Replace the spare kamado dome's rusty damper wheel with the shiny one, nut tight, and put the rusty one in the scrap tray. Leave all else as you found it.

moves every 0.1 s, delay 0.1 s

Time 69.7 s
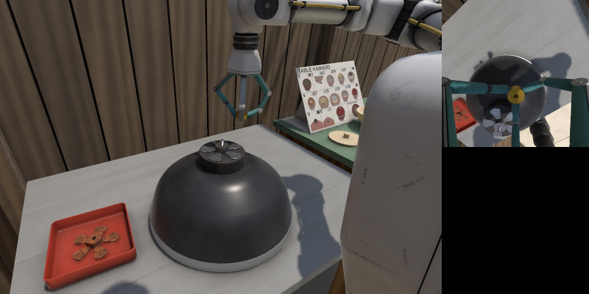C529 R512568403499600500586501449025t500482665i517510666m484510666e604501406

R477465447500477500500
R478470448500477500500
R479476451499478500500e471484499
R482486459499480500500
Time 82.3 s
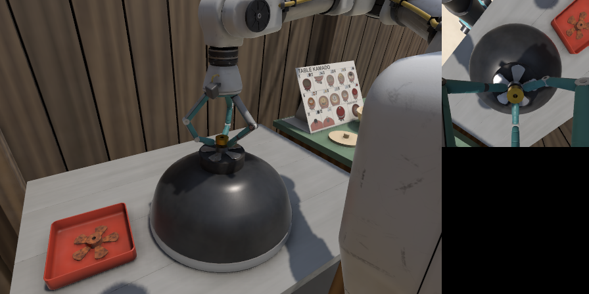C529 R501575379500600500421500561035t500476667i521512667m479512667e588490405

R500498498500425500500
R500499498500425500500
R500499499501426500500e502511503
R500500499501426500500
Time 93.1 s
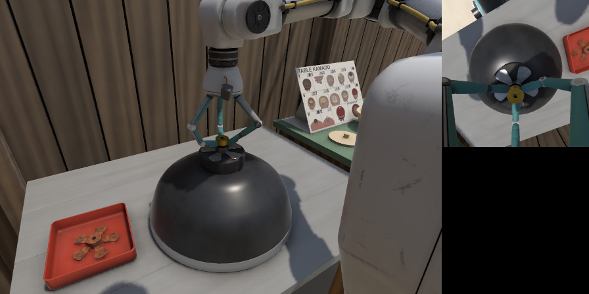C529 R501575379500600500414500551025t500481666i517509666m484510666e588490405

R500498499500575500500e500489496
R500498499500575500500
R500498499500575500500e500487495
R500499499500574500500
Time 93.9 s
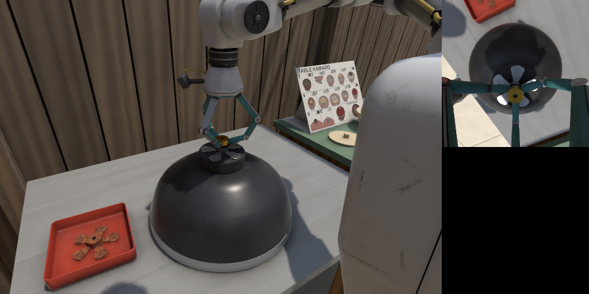C529 R501575379500600500552500585027t500480667i518510667m483511667e587483402

R500499499500448500500t500499499i501501500m499500500
R500499498500433500500t500498499i502501499m498501499
R500499499500427500500t500497499i502501499m498502499e503514505
R500499499500426500500t500498500i502501500
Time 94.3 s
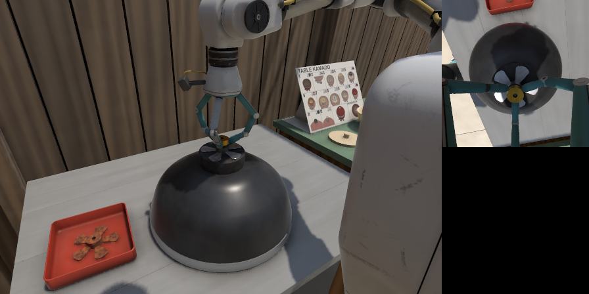C529 R501575379500600500502500600032t500477666i519511667m481511667e588486403

R499499498500425500500m498501501
R499499498500426500500t500500501i501501501e501513504
R499499498500425500500
R500499499500426500500t500499501e503510503
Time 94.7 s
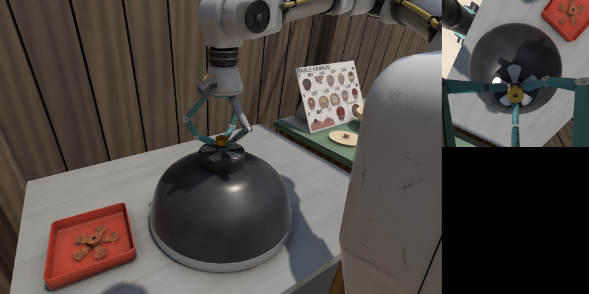C529 R501575379500600500435500576035t500476666i521512667m479512667e588489404

R500499498500425500500
R500499499500425500500
R500499499500425500500e502512503
R500499499500426500500
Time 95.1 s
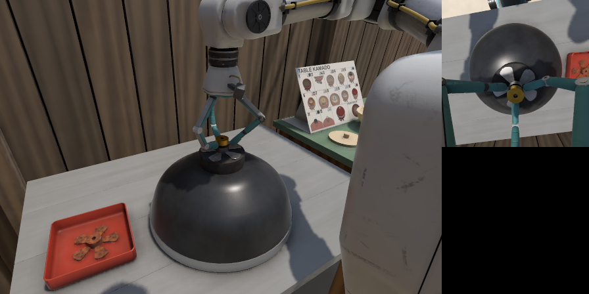C529 R501575379500600500400500503036t500475667i521512667m479512667e588493405

R500499498501426500500
R500499498501426500500e500511502
R500499498501425500500
R499499499500425500500e502509502
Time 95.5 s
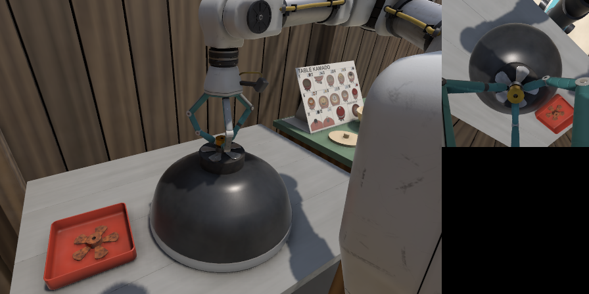C529 R501575379500600500437500422036t500475667i521512667m479512667e588497406

R500499499500425500500
R500499499500425500500e503509502
R499499498500426500500
R500499498501426500500e501507501
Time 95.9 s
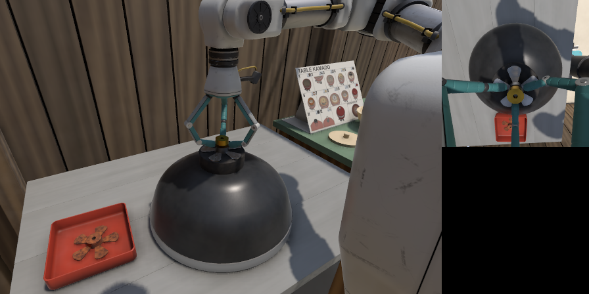C529 R501575379500600500516500401036t500475667i521512667m479512667e588500407

R500499498501426500500
R500498499500425500500
R500499498500425500500e503511502
R499500499500425500500
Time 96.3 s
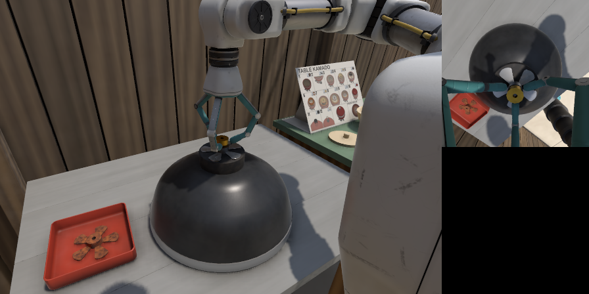C529 R501575379500600500583500445036t500475667i521512667m479512667e588502408

R499499499500437500500t500505500i496498500m504498500
R500499499500457500500e503505501
R500499498500478500500t500505500i496498500m504498500
Rt500502499i498499499m502499499
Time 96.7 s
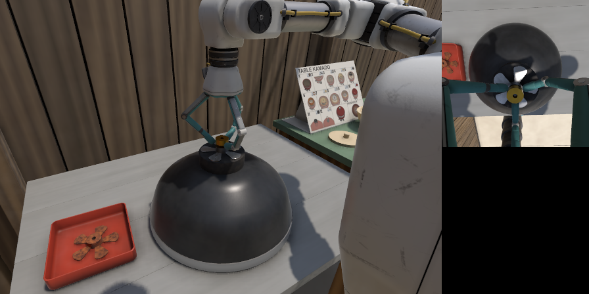C529 R501575379500600500600500503030t500479668i518511667m481511667e588504408

Rt500507495i492495495m509495495
R500499498500499500500t500513492i486491491m515492491
Rt500510494i490493494m511494493
Rt500508496m510495495
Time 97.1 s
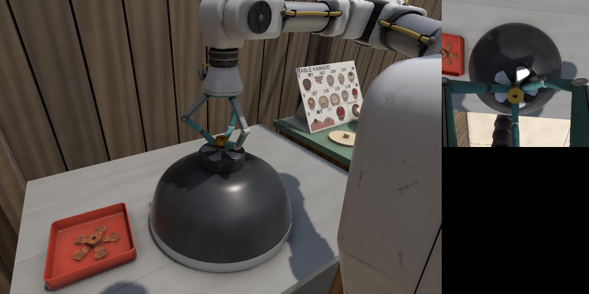C529 R501576379500600500599500511026t500481666i516510666m483510666e588504408

R500498499501503500500t500509495i489493494m511494494
R500498499501521500500t500510495i488493494m512493494
R500498499500542500500
R500498499500559500500e504493499
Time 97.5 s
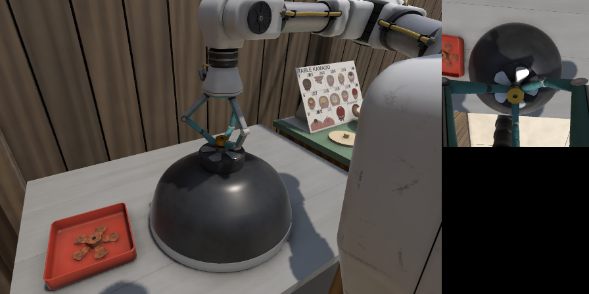C529 R501576379500600500600500500025t500481666i517509666m484510666e588504408

R500498499500567500500
R500498499501569500500
R500498499501570500500t500511494i487493493m513492493e503493499
R500498499500570500500m512492493
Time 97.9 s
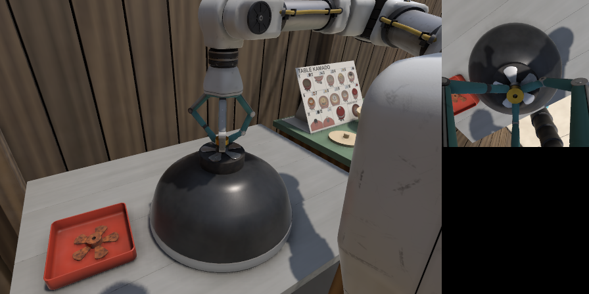C529 R501576379500600500575500434025t500481666i517509666m484510666e588501407

R500498499500570500500m513491493e504492499
R500498499500570500500t500513493i485492491m515490491
R500498499500570500500t500510495i488494494m512492493
R500498498500570500500t500511494i486492492m514491492e502491498
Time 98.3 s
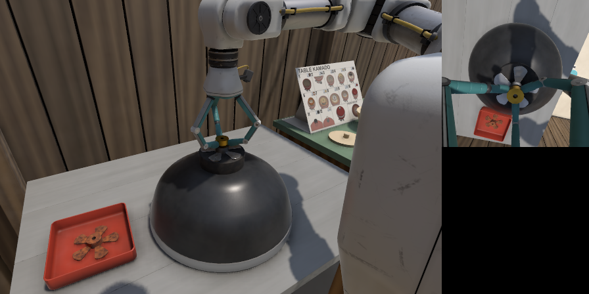C529 R501576379500600500517500401025t500481666i516510666m484510666e588499407

R500498498500570500500i487493493m513491493
R500498499500570500500t500510495m512492493
R500498499500570500500e502492498
R500498499500570500500
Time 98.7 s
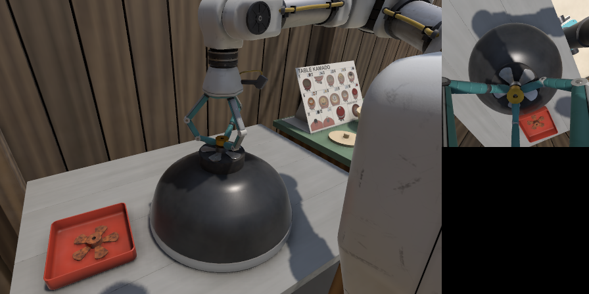C529 R501576379500600500443500418025t500481666i516510666m484510666e588497406

R500498499501569500500
R500498499500569500500e502492498
R500498499500570500500
R500498499500570500500t500511494i485492492m514490492e503489497
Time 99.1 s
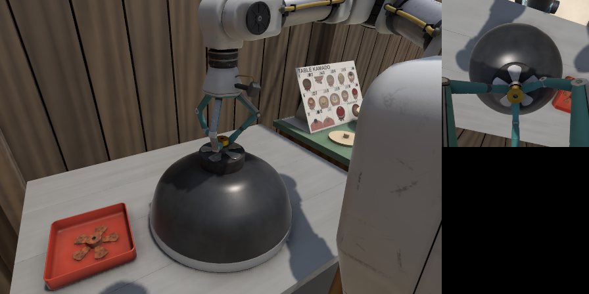C529 R501576379500600500400500490025t500481666i517510666m484510666e588493406

R500498499500569500500t500513492i483491490m516489490
R500498499500562500500t500515492i481490489m517488489
R500498499500554500500
R500498498500547500500t500513493i483492491m514489491e502493498
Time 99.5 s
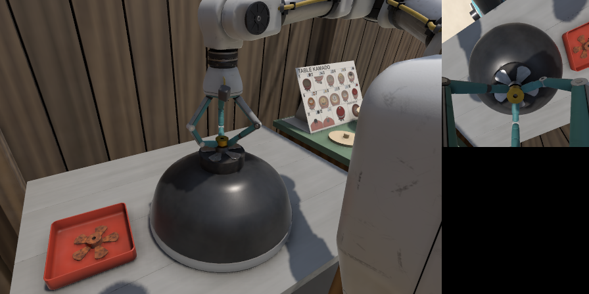C529 R501576379500600500420500560025t500481666i517509666m485510666e588490405

R500498498500544500500t500514492i481493490m515488490
R500498498500543500500t500515492i479493489m515486490
R499498498500543500500i479494489
R499498499500544500500i478495489m513483490e501494498
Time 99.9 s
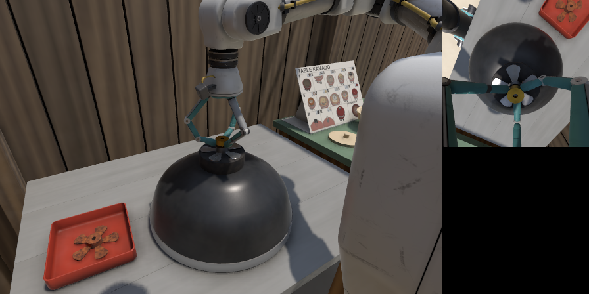C529 R501576379500600500452500588025t500481666i518506666m487513666e588488404

R499498499500544500500
R500498499500544500500i478498489m512481489
R502498499500542500500i479501490m511479489
R502498499500531500500t500513493i480505491m509477489e504494498
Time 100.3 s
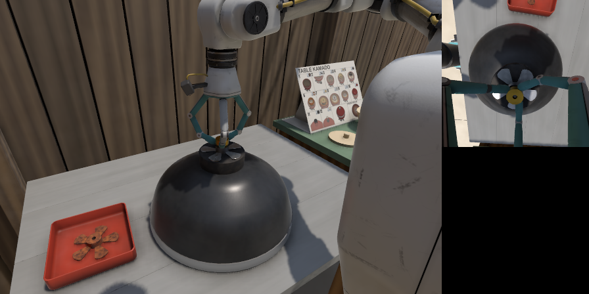C529 R500576379500600499504501600024t500482666i517501665m489517666e587486403

Rt500512493i481508492m506475490
Rt500510495i485511495m503475491
Rt500509496i489506496m503477492
Rt500512494i488503495m504476491
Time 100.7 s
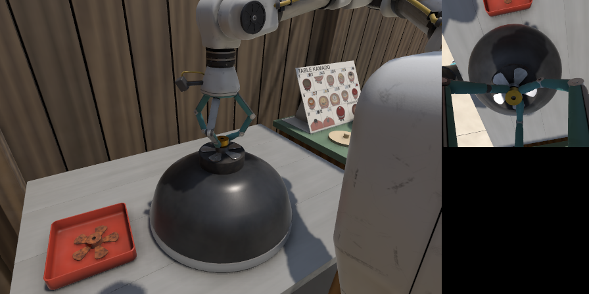C529 R500576380500600499524501597023t500481666i513507665m489517666e587485403

Rt500515492i490496494m505475490
R503499496501499500500t500508496i495497497m504489495
R503499496501498500500t500501500i500499500m500501500
R503498496501497500500t500499500i501500500m499501500
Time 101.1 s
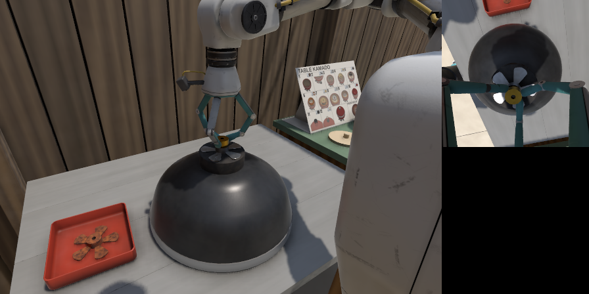C529 R500576380500600499524501597024t500479666i510512665m490516666e588485403

R503497497t500499500i501500500m497500500
R502494497t500498500i501500500m497499500
R501488498501499500500t500497500i501500499m497500500
R500479498t500491504i510503500m489502501
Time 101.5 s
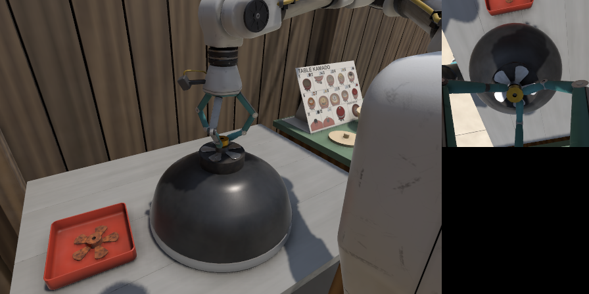C529 R501575379500600499522501597030t500477667i514514666m487517666e588484403

R500471498t500486519i518506515m484503515
R500462498t500490517i518505519m485502517
R500455499t500496509i509502514m491500513
R500449498i500499504m497498504
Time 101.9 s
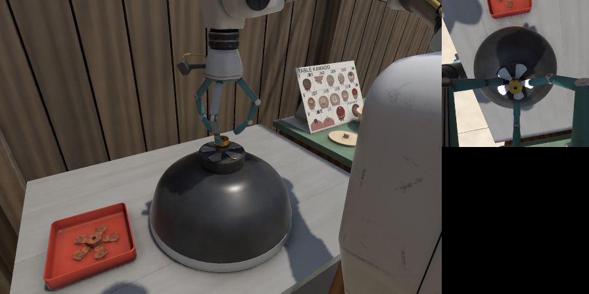C529 R501566379500600500522500598061t500463684i533520682m470520681e589481401

R500447498e507477489
R500449498
R499454498
R499465498
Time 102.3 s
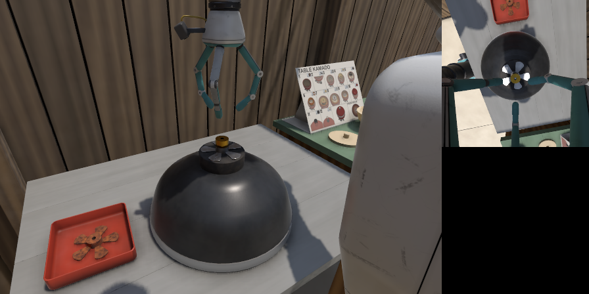C529 R501549379500600500522500598060t500464683i532519684m468518683e590474398

hold
hold
R500497499
R500498499
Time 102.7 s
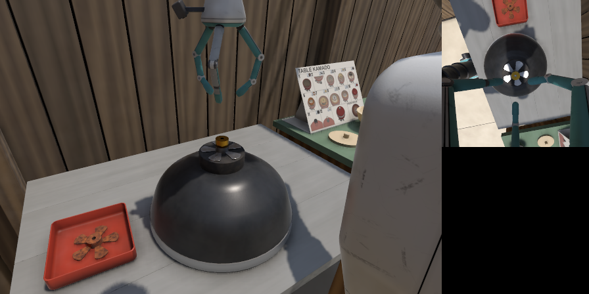C529 R501543379500600500522500598060t500464683i532519684m468518683e591471396

hold
hold
hold
hold
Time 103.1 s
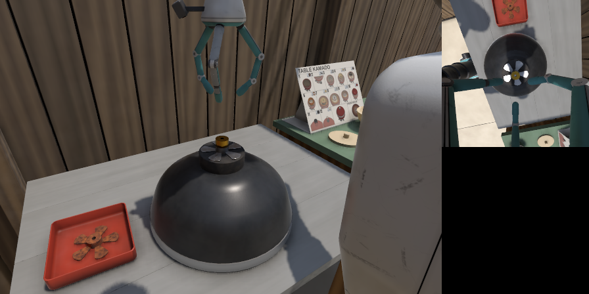C529 R501543379500600500522500598060t500464683i532519684m468518683e591470396

hold
hold
hold
hold
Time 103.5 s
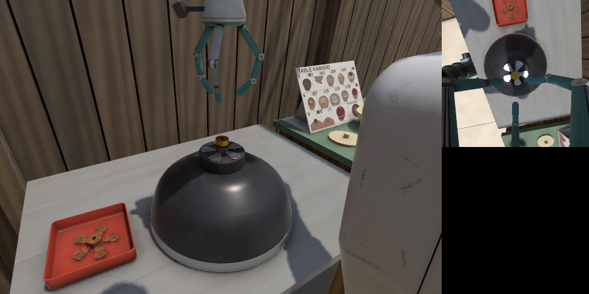C529 R501543379500600500522500598060t500464683i532519684m468518683e591470396

done
